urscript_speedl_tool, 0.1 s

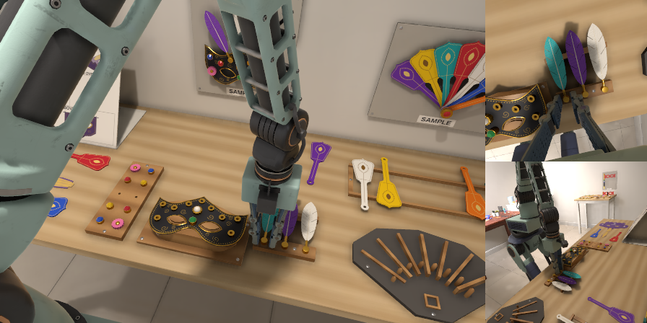R 61 580 416, 0 100 0, 97 0 -23, 22. Camera 615, 2 67 74, 100 -3 0

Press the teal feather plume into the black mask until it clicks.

speedl(in_tool([0.000, 0.000, 0.000, 0.00, 0.00, 0.00]), a=5)
rq_move(255)
